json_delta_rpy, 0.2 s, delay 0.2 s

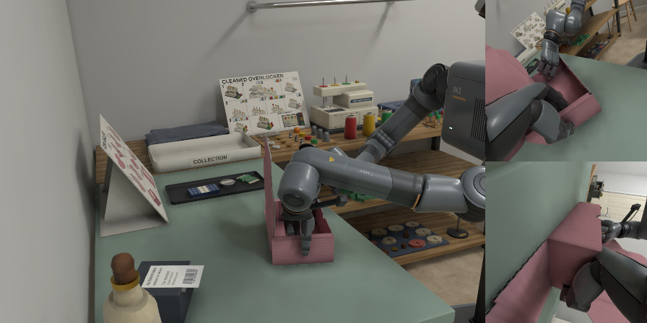R 633 -53 34, 85 -17 -49, 20 98 0, 0, tips 16 37 108, 24 51 109, 6 45 64, -14 43 56. L 628 164 42, -4 5 -100, 12 99 5, 15, tips 17 -33 122, 25 -64 124, 6 -64 123, -13 -42 56. Base. Camera 866 1032 581, -11 -94 -33, -99 14 -5

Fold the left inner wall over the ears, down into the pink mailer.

{"left": {"grip": 0.00, "thumb": {"thumb_x": 0.0, "thumb_y": -3.3, "thumb_z": -0.9}, "index": {"index_x": -0.2, "index_y": 2.0, "index_z": -0.3}, "middle": {"middle_x": 0.0, "middle_y": 1.0, "middle_z": 0.0}, "ring": {"ring_x": -0.1, "ring_y": -0.1, "ring_z": -1.1}}}
